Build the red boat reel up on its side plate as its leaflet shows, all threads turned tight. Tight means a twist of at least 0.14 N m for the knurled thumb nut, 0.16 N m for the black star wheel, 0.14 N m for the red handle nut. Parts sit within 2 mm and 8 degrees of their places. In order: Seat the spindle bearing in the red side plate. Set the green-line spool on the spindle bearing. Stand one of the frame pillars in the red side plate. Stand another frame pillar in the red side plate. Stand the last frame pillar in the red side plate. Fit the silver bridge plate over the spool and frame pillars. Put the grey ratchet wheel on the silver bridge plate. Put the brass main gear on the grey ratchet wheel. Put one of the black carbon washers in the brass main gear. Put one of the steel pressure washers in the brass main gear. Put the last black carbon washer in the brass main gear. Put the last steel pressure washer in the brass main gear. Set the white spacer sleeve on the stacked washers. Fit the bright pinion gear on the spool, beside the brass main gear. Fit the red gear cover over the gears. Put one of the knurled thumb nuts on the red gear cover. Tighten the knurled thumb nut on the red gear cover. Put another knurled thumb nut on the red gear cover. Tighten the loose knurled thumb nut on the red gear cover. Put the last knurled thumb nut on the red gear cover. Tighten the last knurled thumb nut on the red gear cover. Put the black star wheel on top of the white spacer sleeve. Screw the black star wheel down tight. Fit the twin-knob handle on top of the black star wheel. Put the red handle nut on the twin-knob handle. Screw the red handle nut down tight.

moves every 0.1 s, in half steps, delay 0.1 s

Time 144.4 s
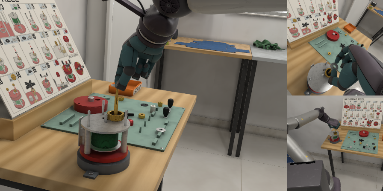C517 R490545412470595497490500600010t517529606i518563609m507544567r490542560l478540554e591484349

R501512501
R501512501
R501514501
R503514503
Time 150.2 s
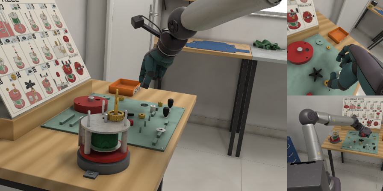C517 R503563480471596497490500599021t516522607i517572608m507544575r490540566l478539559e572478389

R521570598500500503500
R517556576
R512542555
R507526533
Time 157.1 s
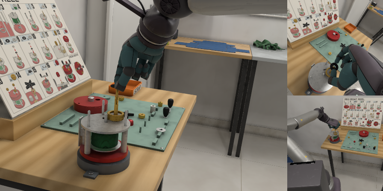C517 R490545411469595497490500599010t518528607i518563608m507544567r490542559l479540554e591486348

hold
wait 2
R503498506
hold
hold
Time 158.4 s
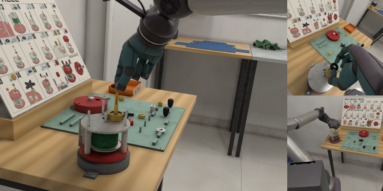C517 R490545411469595497490500599010t517528607i518563608m507544568r490541560l479540554e591486348

R501512501
R501512501
R501514501
R503514503
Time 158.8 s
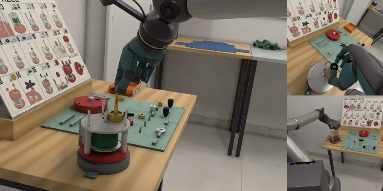C517 R490547412469595497490500599010t517528607i518563608m507544568r490541560l479540554e591486348

R503514503
R503512503
R501512501
R501512501
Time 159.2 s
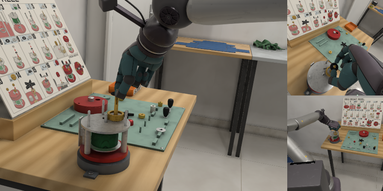C517 R490549412469595497490500599010t517528607i518563608m507544568r490541560l479540554e590487347

hold
hold
Rt501502499r500500501
hold
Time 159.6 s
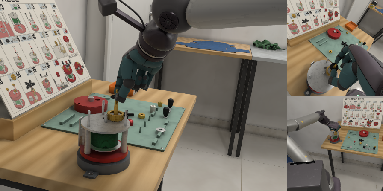C517 R490551412469595497490500599010t517528607i518563608m507544568r490541560l479540554e590487347

hold
R501512501
R501524501
R501534501
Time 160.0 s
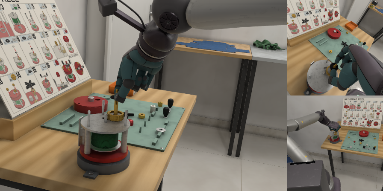C517 R490551412469595497490500599010t518528607i518563608m507544568r490541561l479540555e590487347

R501538504
R501534504
R503528503t500501499i500497499
R501518501i500499500
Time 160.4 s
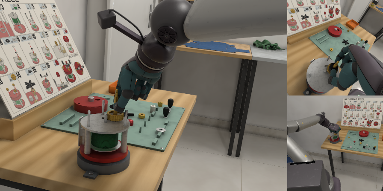C517 R490557412469595497490500599010t518529607i518563608m507544568r490541561l479540555e588489346

Rt500499500i500501500
Rt500496501i500503500
Rt500494500i500506499
R503500503t499496500i499506500m500500503r500500502l500500502
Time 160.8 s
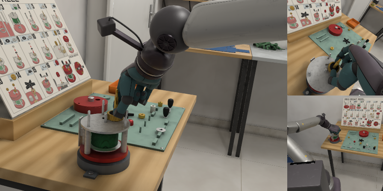C517 R490559412469595497490500599012t518527607i518564608m507544568r490541561l479540555e588489345

Rt499498499m500499505r500499503
Ri499501500r500498503
Rt499501499m500500503r500499503l500500502
Rm500500502
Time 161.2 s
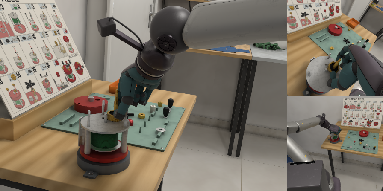C517 R490559412469595497490500599018t517524606i517570608m507543572r490540563l478540556e588489345

Rt500501500r500500502l500500502
hold
Rr500500501
Rl501499501
hold
R501494501t500497500i500503499
R501474501
R504448504i500502500
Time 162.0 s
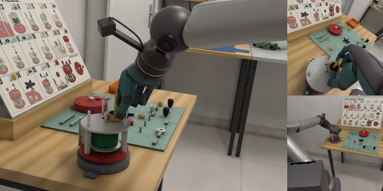C517 R490559412469595497490500599019t517523606i517571607m507543574r490540566l479539559e588489346

R510416513500498497500
R520398528503494494500
R541412555507486487500
R560448581511480480500
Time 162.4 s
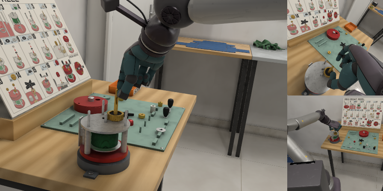C517 R492547414471596497488500599021t517522606i517572608m507543574r490540566l479539559e591486348

R573502596514476477500
R576544602514476477500
R575576598516476479500
R573592594517476480500
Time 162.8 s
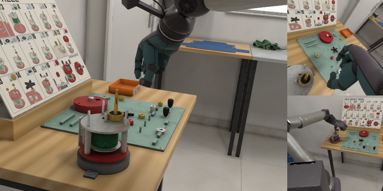C517 R503547428482598501476495597021t517522606i517572608m507543574r490540566l479539559e595479355

R569604589516478482500
R565608582516480485500
R555608570514482486500
R545600554511486489500
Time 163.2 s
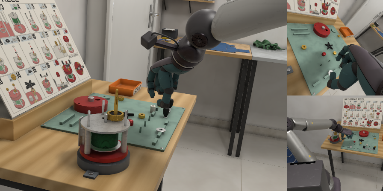C517 R513563441491599507464490593021t517522606i517572608m507543574r490540566l479539559e592477360

R530584535507490493500
R518566521
R511542511
hold
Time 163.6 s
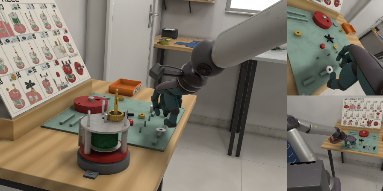C517 R518576447495599511459488590021t517522606i517572608m507543574r490540566l479539559e585479362

hold
hold
hold
hold
R501490501499494501500
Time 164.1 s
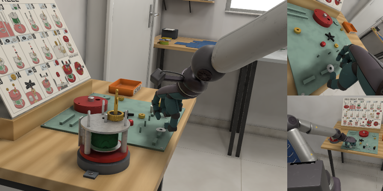C517 R518577447495599511458488590021t517522606i517572608m507543574r490540566l479539559e583480363

R501484501497486503500
R503484503491476506500
R504490504490466507500
R503496506487462510500
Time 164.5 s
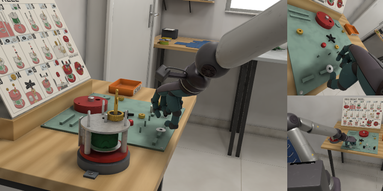C517 R518576447493599508452489587021t517522606i517572608m507543574r490540566l479539559e586477367

R503498506487460510500
R501498504487464510500
R501494504490470507500
R501494501491476506500
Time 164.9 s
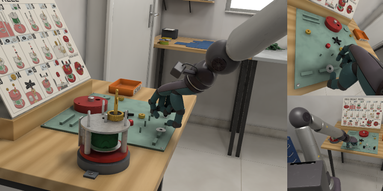C517 R518576448488599499436493576021t517522606i517572608m507543574r490540566l479539559e594468386

R501494501493480504500
R501498501493482504500
R500498503493482504500
R500498503493484504500
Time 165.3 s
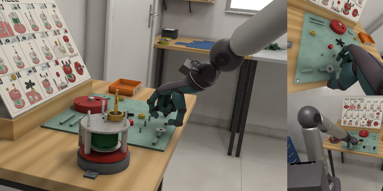C517 R518576448486599494428494569021t517522606i517572608m507543574r490540566l479539559e600465399

R500498503494484503500
R501498501494484503500e528500557
R501498501494482503500
R501500501492482503500
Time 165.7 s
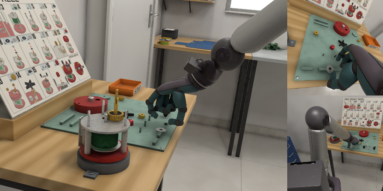C517 R518576448486598490422495562021t517522606i517572608m507543574r490540566l479539559e604465409

R501498501492482503500e527506561
R500500503489476503500
R500500503487470504500e534518585
R499502504486464503500
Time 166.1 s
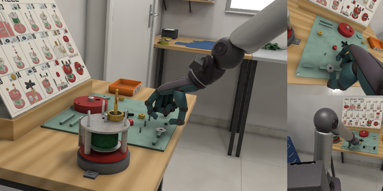C517 R518576448486598484416497554021t517522606i517572608m507543574r490540566l479539559e608466418

R499502504486464503500
R499502504486466503500
R500504503489474503500
R500502503492482503500
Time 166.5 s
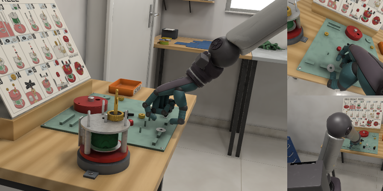C517 R518577448489596474407500537021t517522606i517572608m507543574r490540566l479539559e613469432

R500502500496490501500
hold
hold
hold
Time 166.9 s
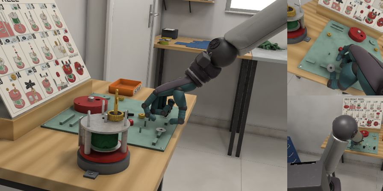C517 R518577448490595471405500532021t517522606i517572608m507543574r490540566l479539559e614471437

hold
hold
R501500499
hold
R501500496
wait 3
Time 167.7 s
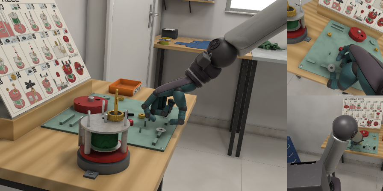C517 R518577448490595471405500532021t517522606i517572608m507543574r490540566l479539559e614472437

hold
R500492500503494500500
R500486500503486500500
R500484500507474501500
R499488499508466500500
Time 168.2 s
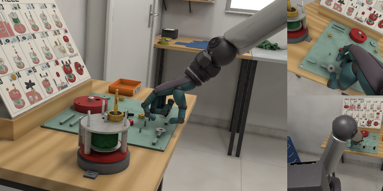C517 R518576448491596472404499528021t517522606i517572608m507543574r490540566l479539559e614471437

R499492499511458503500
R497496497511454503500
R499498499513452504500
R497498497511450506500
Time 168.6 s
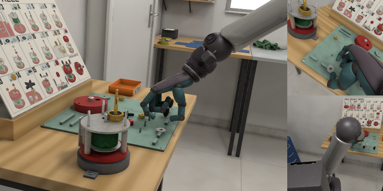C517 R518575448496597476400497507021t517522606i517572608m507543574r490540566l479539559e615473441

R499500499513450507500
R500500497511450509500
R500500497511450509500
R500500497510450507500
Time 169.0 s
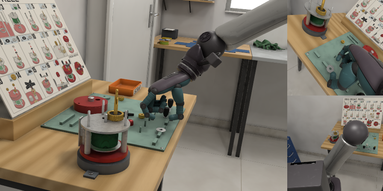C517 R517575447498598482402494480021t517522606i517572608m507543574r490540566l479539559e615477447

R499500499510450507500
R500502497508450509500
R499502496508450511500
R500502497508450511500
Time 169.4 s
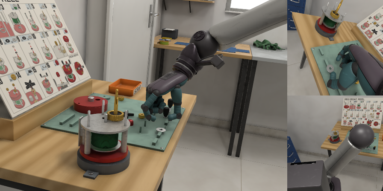C517 R517576447498599486412492454021t517522606i517572608m507543574r490540566l479539559e615482454

R500502497508450511500e496540544
R500502497506452511500
R500504497504456510500
R501504499504462510500
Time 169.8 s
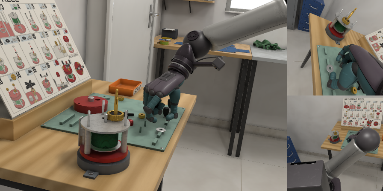C517 R517576447496599490427490432021t517522606i517572608m507543574r490540566l479539559e614487460

R501504499503468508500
R501504499503476506500
hold
hold
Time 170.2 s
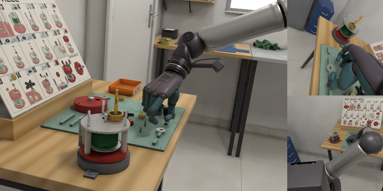C517 R517577447493599490440488421021t517522606i517572608m507543574r490540566l479539559e613492464

R501500499
R501500499
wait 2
R501492499499506499500
R501486499499514496500
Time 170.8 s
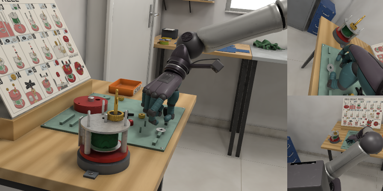C517 R517577447493599490441488420021t517522606i517572608m507543574r490540566l479539559e613493465

R500484497496526493500
R500488497496534490500
R499492496493542487500
R499496499492546486500
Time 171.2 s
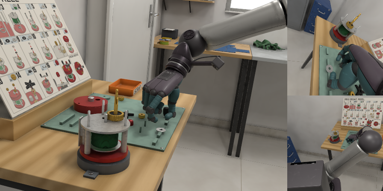C517 R516575447495599489433489427021t517522606i517572608m507543574r490540566l479539559e613490463

R500498497490550487500
R500500497490550487500
R501500499490552487500
R500502500489552489500
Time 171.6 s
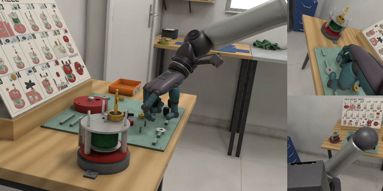C517 R516575447499599485416491446021t517522606i517572608m507543574r490540566l479539559e614485458

R500502497487552490500
R500502500487550490500
R501502499486550491500
R501502499486550491500
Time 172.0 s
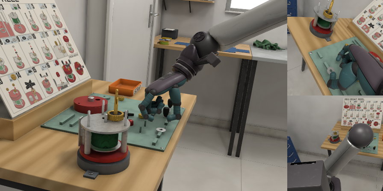C517 R516576446500598479404494472021t517522606i517572608m507543574r490540566l479539559e614481452

R501504499484550493500
R501504499483550494500
R503504500484546496500
R503504500486542497500
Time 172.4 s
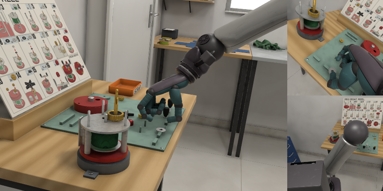C517 R516576446498596471400497498021t517522606i517572608m507543574r490540566l479539559e614477447

R503506500490532499500
R503506500493524499500
hold
R501502499499508499500
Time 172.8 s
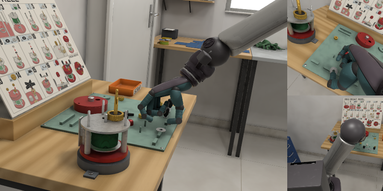C517 R516577446493594466402499518021t517522606i517572608m507543574r490540566l479539559e615475445

hold
hold
hold
hold
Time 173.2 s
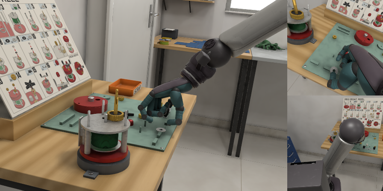C517 R516577446492593465402500522021t517522606i517572608m507543574r490540566l479539559e614475444

R504514501506500500500
R504528504510498499500
R506538503
R504536501
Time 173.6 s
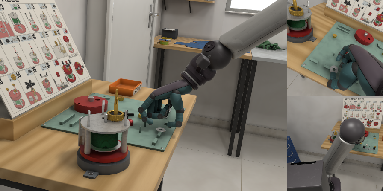C517 R516580446493594468402500521021t517522606i517572608m507543574r490540566l479539559e614475444

R504526501503500500500
hold
hold
Rt500505500i500495500
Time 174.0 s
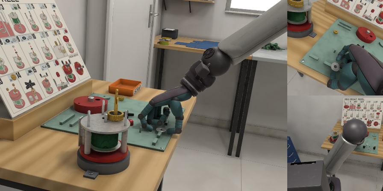C517 R517584446493595469402500521021t517522606i517572608m507543574r490540566l479539559e613477447

hold
Ri501495500
Ri501495500
Ri501495500
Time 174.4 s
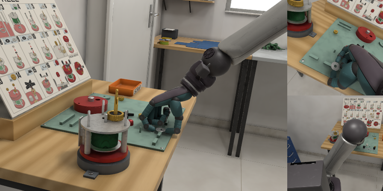C517 R517584446493595469402500521014t518526606i517567608m507543574r490540566l479539559e613477447

Rt499502500i500495500
Rt499499500i499500500
Rt499501500i500498499m500500499r500500499l500500499
Rt500503499i501497498m500500497r500500497l500500497
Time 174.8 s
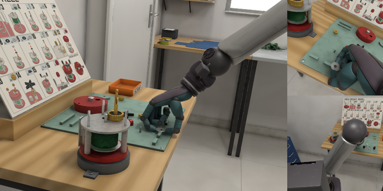C517 R517584446493595469402500521012t517526606i518563608m507543574r490540566l479539559e613477447

hold
Rt500503499i501496499m500500497r500500497
Rt500503500i500497500m500500497r500500497l501501498
Rm500500497l501501498
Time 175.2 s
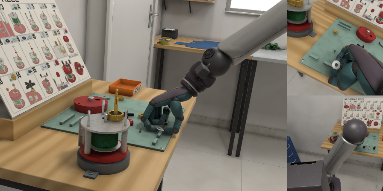C517 R517584446493595469402500521007t518530605i519560606m507543570r490540563l479539557e613477447

Rt500503500i500497500m500500497r500500497l501501498
Ri500497500m500500497r500500497l500500498
Rt500503500m500500497l500500498
Rt500501500m500501498r500501499l500501499
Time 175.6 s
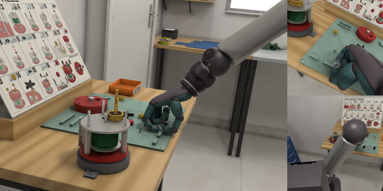C517 R517584446493595469402500521002t518533605i519556607m507543566r490540560l479540554e613477447

Rm500501500
Rt500497501i499504501m500500502r500501501l500500501
Rt499492501i498511501m500500504r500500503l501499504
Rt499490501i498515501r500500503l500499503
